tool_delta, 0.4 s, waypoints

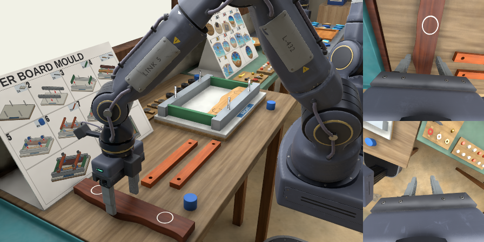R 436 322 1337, 0 100 0, 2 0 100, 36. L -125 482 588, 0 100 0, 50 0 87, 67. Base. Camera 515, 0 45 89, 100 0 0

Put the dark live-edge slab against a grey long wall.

R500500500 L500500511500500500500 B500500500
